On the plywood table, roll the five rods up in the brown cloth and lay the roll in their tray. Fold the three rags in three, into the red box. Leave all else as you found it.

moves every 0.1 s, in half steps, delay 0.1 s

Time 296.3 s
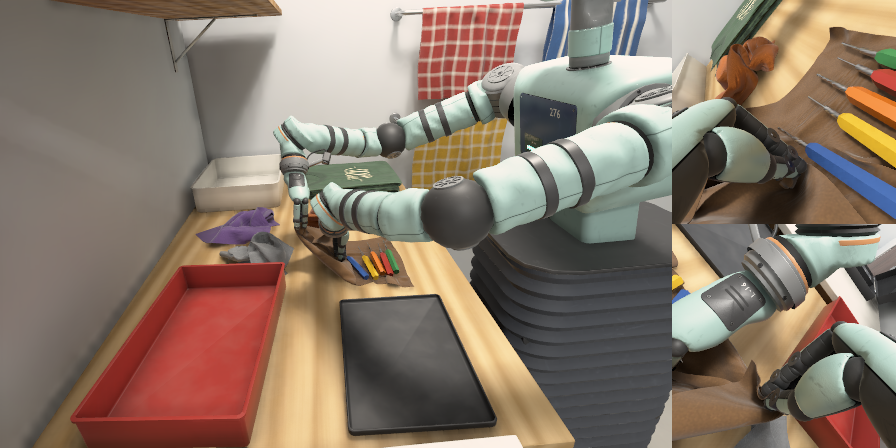C526 R478592448495600499509499400000t510533605i518539604m503542606e536561510 L499613448500600505505505400000t511460604i518462604m504458606e539551365

hold
hold
L502488497
L503478492
L502470490500498500500
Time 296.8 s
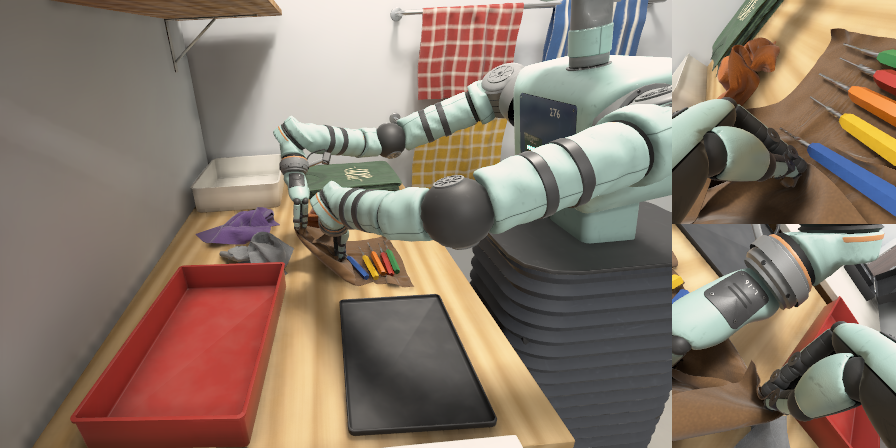C526 R478592448495600499509499400000t510533605i518539604m503542606e536561510 L499612448500600505505505400000t511460604i518461604m504458606e539551365

L504464488
L502462487499498502500
L504464488500498500500
L502470490500498500500
L502478494500498500500
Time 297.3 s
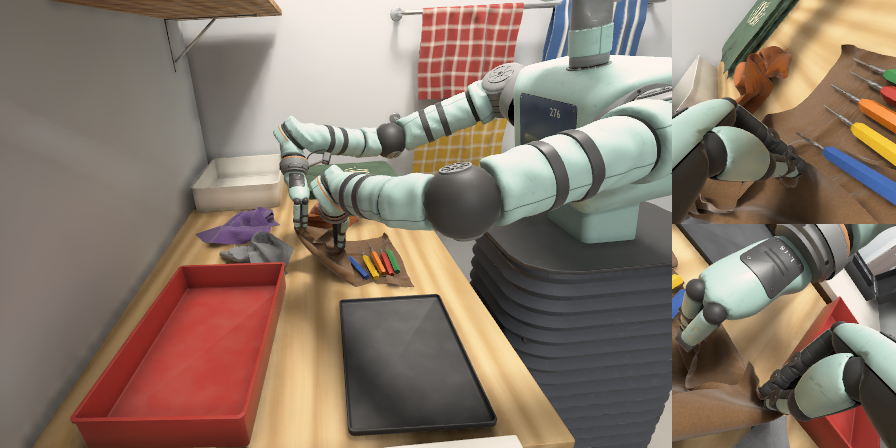C526 R478592448495600499509499400000t510533605i518539604m503542606e536561510 L499603444499600505508505400000t512460604i518461604m504458606e539545360

L502488497
hold
hold
hold
hold
hold
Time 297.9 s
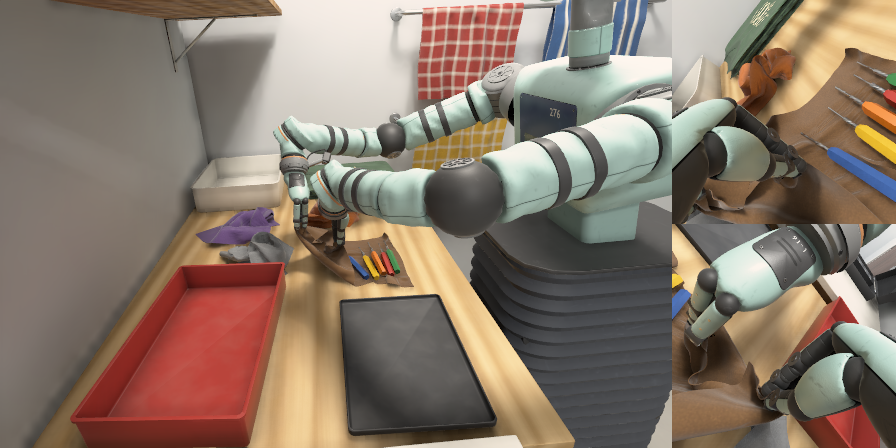C526 R478592448495600499509499400000t510533605i518539604m503542606e536561510 L499602444499600505508505400000t512460604i518461604m504458606e539543359

hold
R503494502 L502490494
R507492505 L500484486500498500500
R510490507 L498476479
R512490511 L495472475500498500500
R512490511 L495470472500496500500e504482481
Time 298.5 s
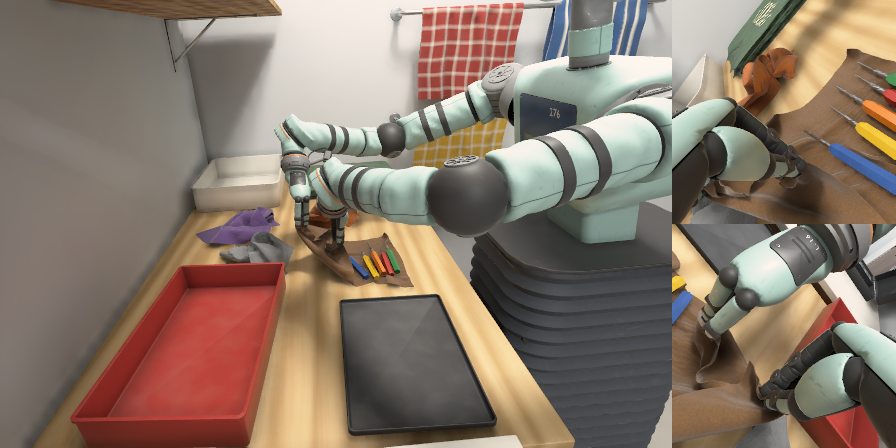C526 R479591449495600499509500400000t510533605i518539604m503542606e536561511 L499599441499600505509505401000t512460604i518461604m504458606e539542356

R512490511501500498500 L493470471e504482481
R513488509499500497500 L493474471500498500500e505488482
R515490510 L493476471500498500500
R515490510499500497500 L490478469500498500500
R515490510498500496500 L488482468500496500500
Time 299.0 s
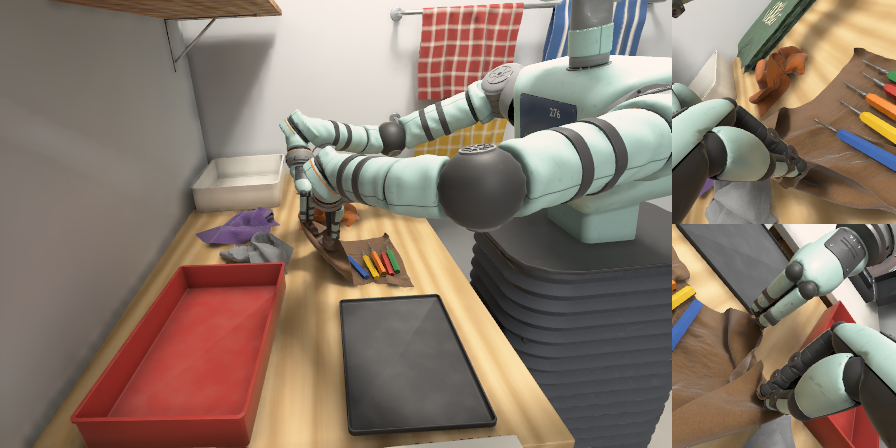C526 R482589452496600499508499400000t510533605i518538604m503542606e538562515 L496592433499600505512505401000t512460604i518461604m504458606e541537350

R515488510497500498500 L486484468
R516488511497500498500 L486484468500498500500
R516490511495500497500 L487484466500498500500
R515490510 L488486468500498500500
R513492509497500498500 L490488476500498500500
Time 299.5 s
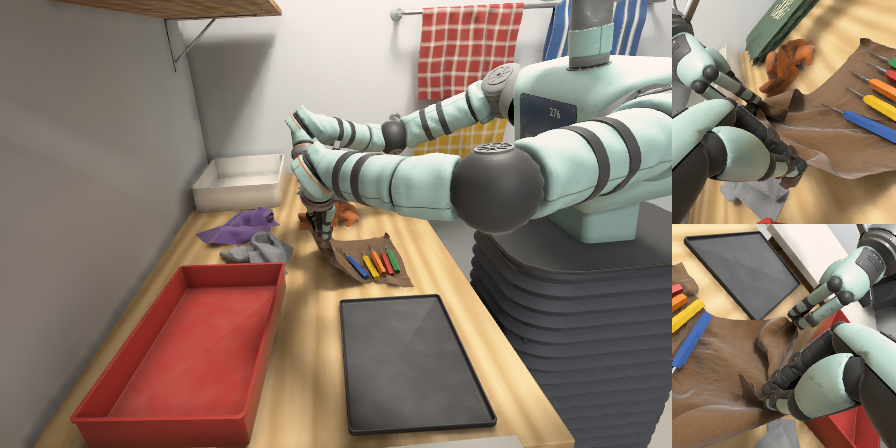C526 R486587455499600496508496400000t510533605i518538604m503542606e539562520 L492588424499600505514506401000t512460604i518461604m504458606e543536346

R510494507 L494492484
L498494492
L501496496
R503496499
hold
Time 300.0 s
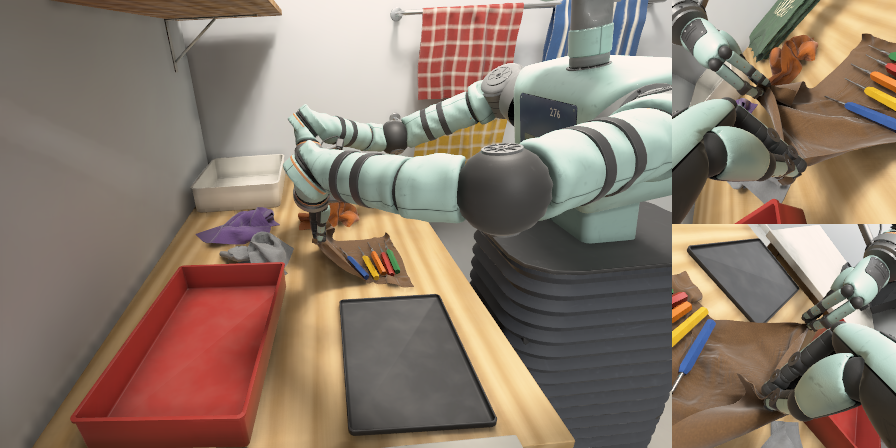C526 R488586456500600494508494401000t510533605i518538604m503542606e540562522 L490587420499600506515506401000t512460604i518461604m505458606e544536344

hold
hold
hold
R509494501 L510494500
R519490501 L517492500
R529484501 L524490500
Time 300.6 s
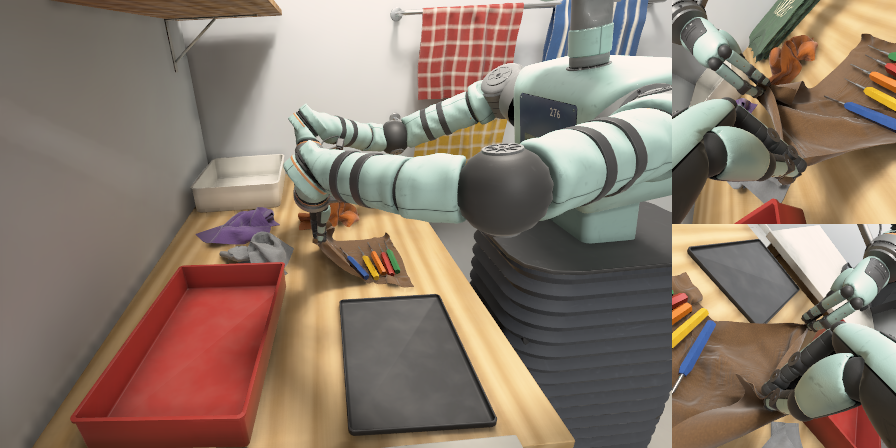C526 R489585456500600494508494401000t510533605i518538604m503542606e541562522 L491586420499600506515506401000t512460604i518461604m505458606e544535343

R534482499501500498500 L530488502
R537482499 L533486501
R537482499 L533486501498498499500e506482487
R537482499 L530488502e505482489
R536484501 L530488502500500500500e507488490
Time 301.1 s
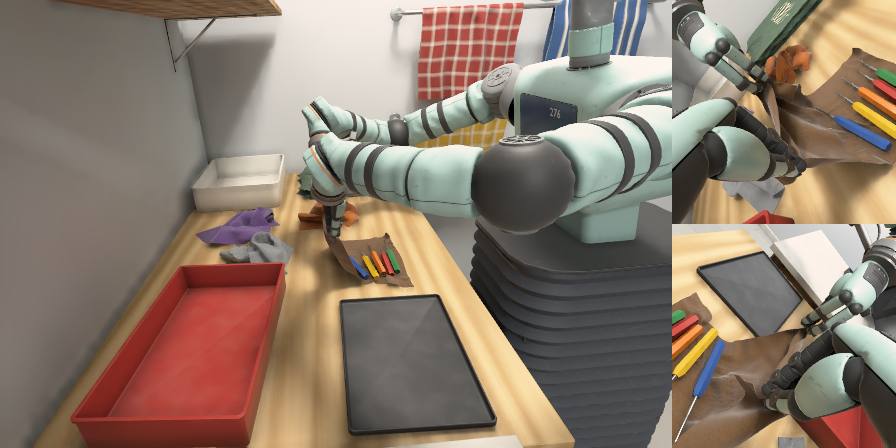C526 R497582456500600495508495400000t510533605i518538604m503542606e543562528 L498584421499600505516505401000t512460604i518461604m504458606e546532339

R534484499 L533488501
R537482499 L533490501
R537486499 L533492501
R537490499 L533492501
R539492500 L533494501
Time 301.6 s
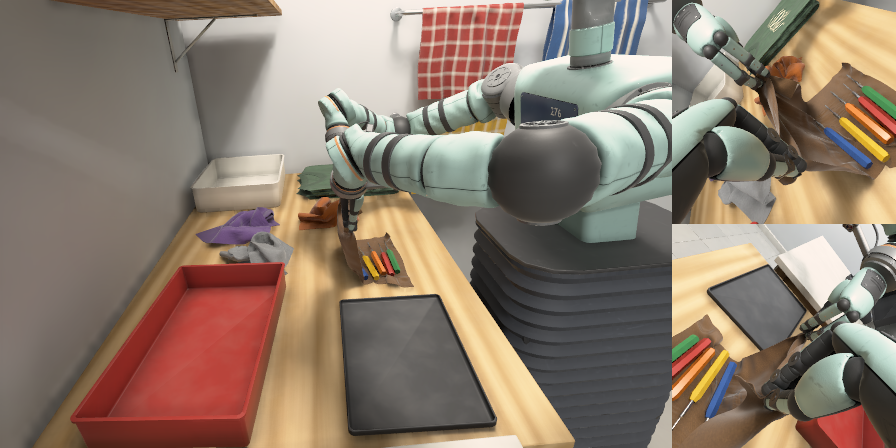C526 R507578455500600495508495400000t510533605i518538604m503542606e546561532 L506581421498600505516505401000t512460604i518461604m504458606e548528335

R539494500e508508510 L535496502
R539496500e509510508 L535498502
R538498502 L535500502
R538500502 L535500502
R540502501 L535502502
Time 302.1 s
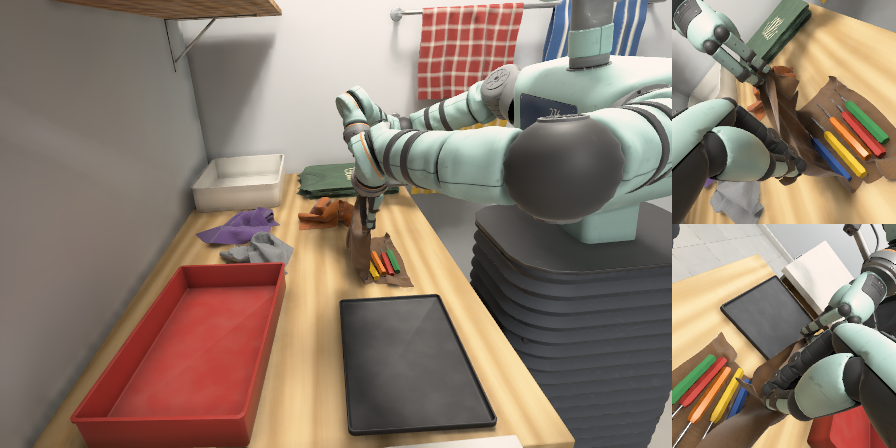C526 R517577456500600495508495400000t510533605i518538604m503542606e549563537 L515581422499600505516505401000t512460604i518461604m504458606e551527332

R539502500 L533502501
R539502500 L533502501
R539502500 L535502502
R538502502 L535504502
R538502502 L535504502
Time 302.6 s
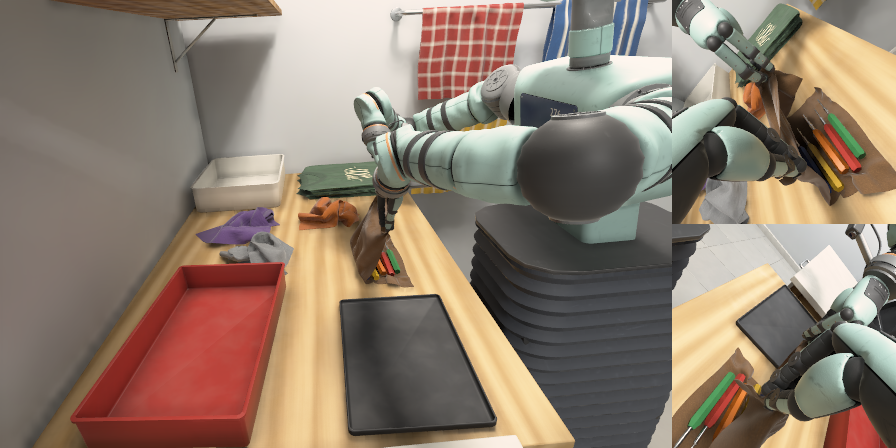C526 R528578456500600495508495400000t510533605i518538604m503542606e553564541 L524583422499600505516505401000t512460604i518461604m504458606e553526330

R538500502e511508505 L533502501e502492497
R532500500e509508501 L526500501
R522500500e504504501 L519500501
Re503502499 L512500501
hold
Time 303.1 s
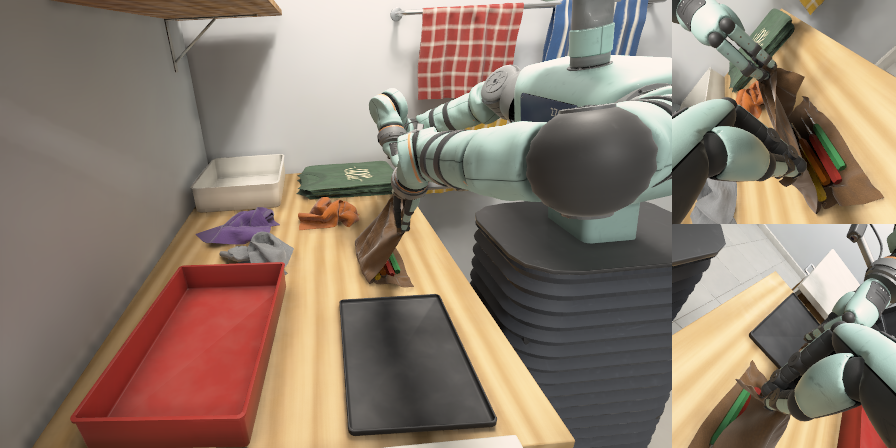C526 R536579456500600495508495400000t510533605i518538604m503542606e556566543 L532584423499600505516505401000t512460604i518461604m504458606e554524329

R503496499
hold
hold
hold
hold
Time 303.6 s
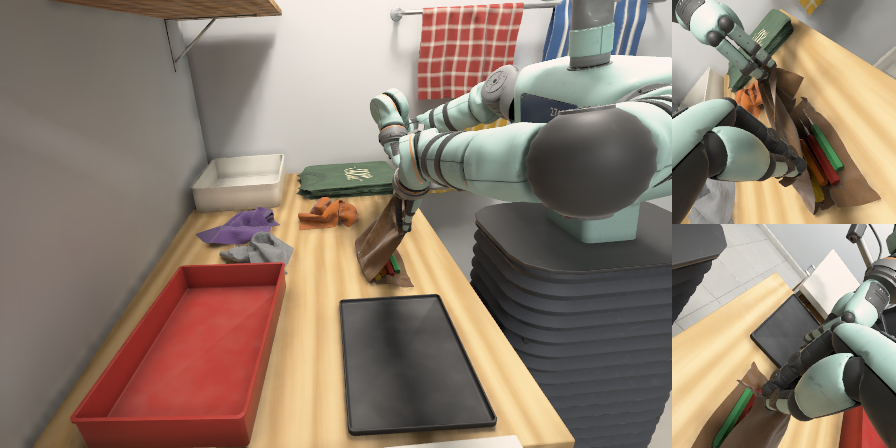C526 R536579456501600495508495400000t510533605i518538604m503542606e556566543 L532584423499600505516505401000t512460604i518461604m504458606e554524329

hold
hold
Re500512490
Re504544469
Re510568451
